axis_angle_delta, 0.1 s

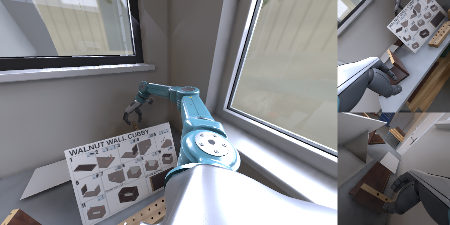R 458 -599 972, -3 -2 -100, 82 57 -3, 42, tips 15 18 124, 21 75 126, 4 75 125. L 450 123 995, -1 0 -100, -54 84 1, 7, tips 15 -31 124, 16 -63 126, 7 -44 75. Base. Head -75 29. Camera 102 -88 1362, 22 -85 -49, -97 -26 0

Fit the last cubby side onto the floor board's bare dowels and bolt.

right position: -0.3 0.2 -0.5; rotation: 0.15 -0.14 0.98 7.2; gripper: 4.2; thumb: 0.0 0.0 0.0; index: 0.0 0.0 0.0; middle: 0.0 0.0 0.0
left position: 0.0 0.0 0.0; gripper: 0.7; thumb: 0.0 0.0 0.0; index: -0.1 -0.1 0.0; middle: 0.0 0.0 0.0
base: 0.0 0.0 0.0
